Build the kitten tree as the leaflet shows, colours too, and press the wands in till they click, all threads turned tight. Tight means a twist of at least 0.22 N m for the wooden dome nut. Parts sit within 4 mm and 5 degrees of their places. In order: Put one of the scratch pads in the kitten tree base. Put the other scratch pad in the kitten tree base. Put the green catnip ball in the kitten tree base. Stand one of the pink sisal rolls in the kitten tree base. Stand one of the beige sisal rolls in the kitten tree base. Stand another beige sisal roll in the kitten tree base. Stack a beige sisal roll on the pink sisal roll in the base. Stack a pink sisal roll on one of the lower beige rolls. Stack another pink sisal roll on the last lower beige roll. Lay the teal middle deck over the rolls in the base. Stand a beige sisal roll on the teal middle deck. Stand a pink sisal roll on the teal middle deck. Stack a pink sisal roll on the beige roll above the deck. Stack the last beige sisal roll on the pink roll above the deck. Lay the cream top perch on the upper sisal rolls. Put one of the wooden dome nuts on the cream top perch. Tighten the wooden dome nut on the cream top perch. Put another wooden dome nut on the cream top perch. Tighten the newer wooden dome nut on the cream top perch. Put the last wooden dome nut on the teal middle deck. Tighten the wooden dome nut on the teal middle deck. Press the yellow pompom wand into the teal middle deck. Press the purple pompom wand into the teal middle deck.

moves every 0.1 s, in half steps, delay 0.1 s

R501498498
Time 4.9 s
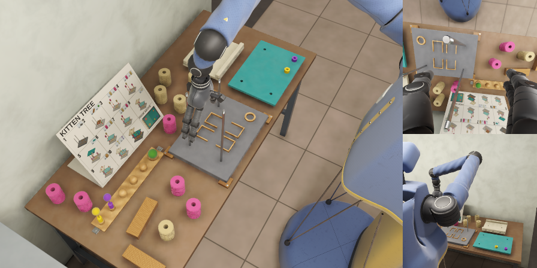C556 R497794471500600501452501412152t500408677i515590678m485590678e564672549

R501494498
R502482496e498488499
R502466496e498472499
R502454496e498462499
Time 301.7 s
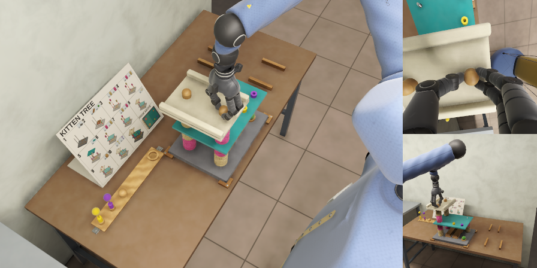C556 R516780469501600500565499424020t500479676i515521678m485520678e606651509

R501494498500570500500e507508503
R503494499501570498500
R503494499501570498500
R501494498502568501500
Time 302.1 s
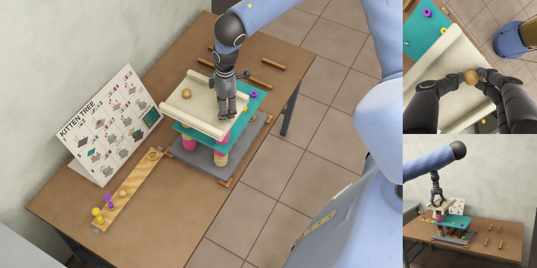C556 R517780469501600499516499401019t500479676i515521678m485520678e607653509

R503494499502568501500e509512504
R503494499500568500500
R501494498501570498500
R502494496501570498500e503508503
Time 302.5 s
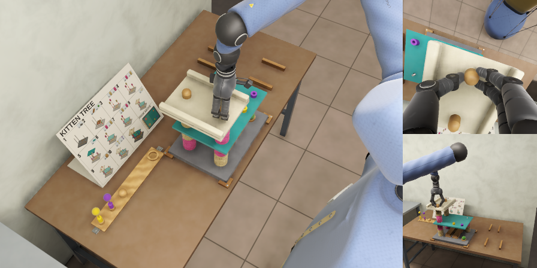C556 R517780470501600499465500406019t500479676i515522678m485520678e609655511

R502494496500570500500
R502494496502568501500
R502494496503570499500e505506504
R501494498501570498500
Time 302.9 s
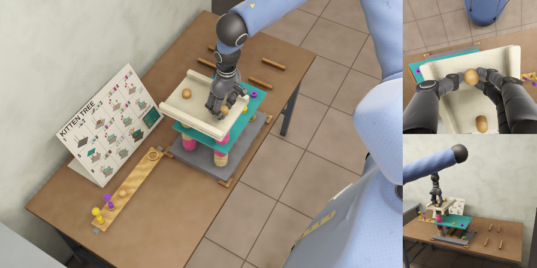C556 R517780469500600500423500436019t500479676i515522678m485520678e609658511

R501494498500566500500
R501494498500552500500e508504502
R501494498501534498500
R499498497500498500500
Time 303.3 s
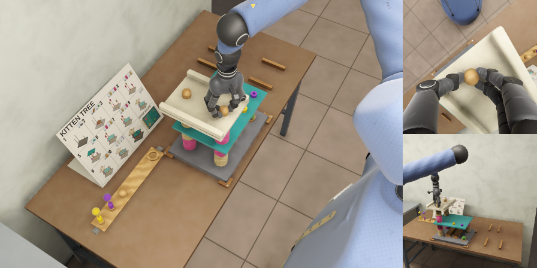C556 R518780469501600500403500474019t500479676i515521678m485520677e610658512

hold
R501498498
hold
hold
Rt500525489i500479492m500482494
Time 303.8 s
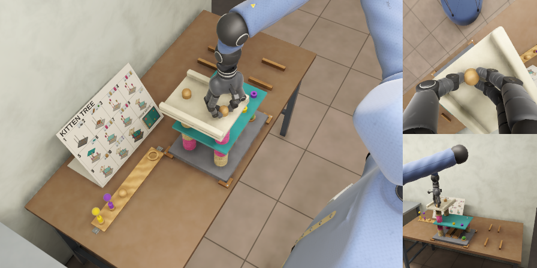C556 R518780469500600499404500471020t500479676i515522678m485520678e610658512

Rt500512496i500490497m500492498
Rt500499500i500501500m500501500
Rt500498500i500502500m500502500
Rt500497500i500503500m500503500
Rt500496500i500503500m500503500
Rt500492500i500506500m500507500
Rt500492500i500506500m500508500
Rt500492500i500506500m500508500
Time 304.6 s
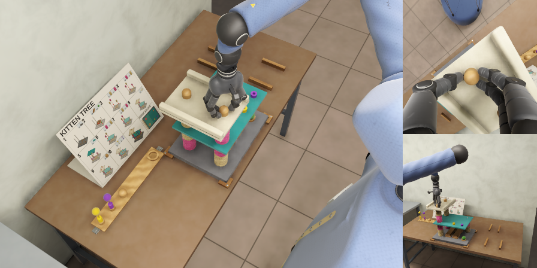C556 R518780469500600500404500471032t500472676i515527678m485526678e610658512

Rt500494500i500505500
R500496496m500504500
R500484496i500501500m500501500
R500468496t500506499i500495499m500496499
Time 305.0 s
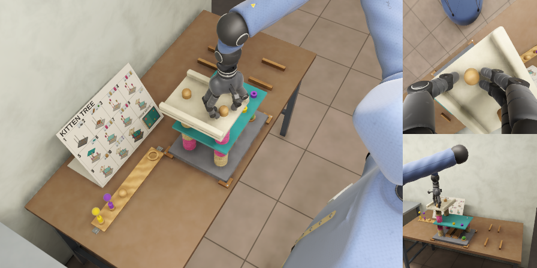C556 R518780469500600499404500470045t500465676i515533678m485533678e610658512

R500458496t500505499i500496499m500496499
R500456496t500499500i500501500m500501500
R484458486500496500500t500493501i500507501m500507501
R461462474500490500500t500492501i500508501m500508501e460462482
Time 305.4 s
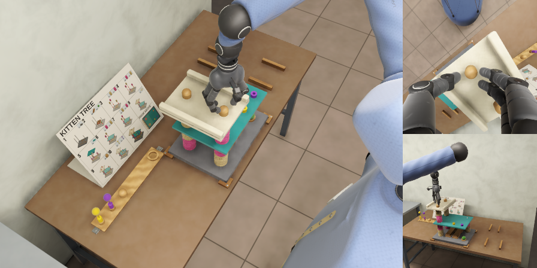C556 R517772469500600499405500470040t500468676i515530678m485531677e612655511

R435468459501482498500e426438469
R418470449501474498500e409444463
R411480444500468500500e407472468
R411488444499466502500e407486468
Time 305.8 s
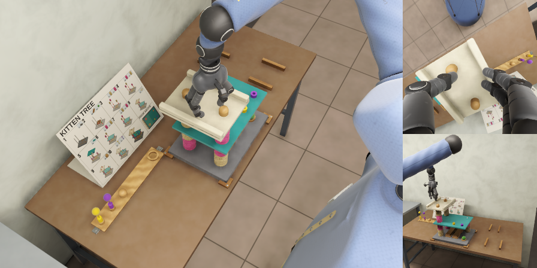C556 R502765460501600500411501455053t500462676i515537678m485537678e597644504

R411502448499464502500
R414514452499464502500
R417530455499464502500
R423546461501464503500
